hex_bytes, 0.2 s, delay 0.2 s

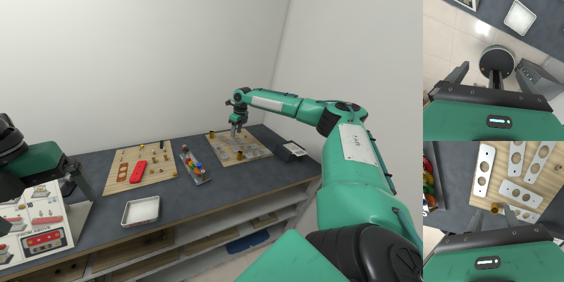R 136 393 684, -5 100 4, 68 0 73, 48. L -295 245 148, 0 100 0, 85 0 53, 110. Base. Head -32 33. Camera 563, 0 55 84, 100 0 0

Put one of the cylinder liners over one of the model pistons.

8048008038008008008F38057FF8028008008000007FC7F67ED800800
